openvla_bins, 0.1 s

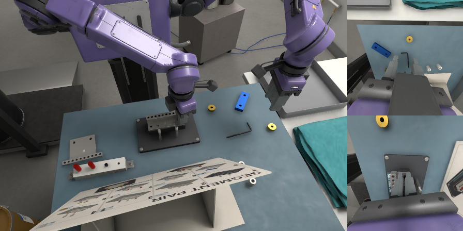R 25 10 703, 2 58 81, 40 74 -54, 8. L 290 -44 634, 2 58 81, 2 81 -58, 38. Base. Camera 1537, -2 -58 -81

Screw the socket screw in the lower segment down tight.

128 128 128 127 102 91 62 128 128 128 128 128 128 104 128 128 128
